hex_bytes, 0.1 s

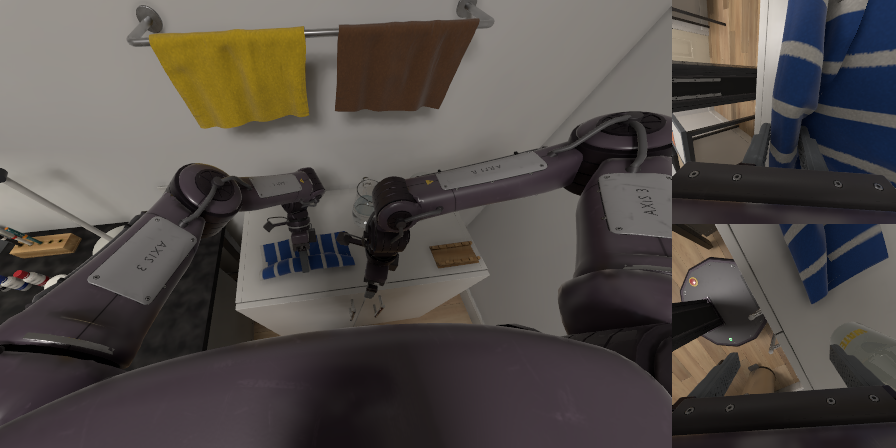R 98 583 214, -1 100 0, 23 1 97, 110. L -95 659 267, 11 75 -66, -13 66 74, 32. Base. Camera 1041, 0 84 54, 100 0 0

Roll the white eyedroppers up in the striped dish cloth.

8008008008008008000068027FD7F682880C816B65800800800
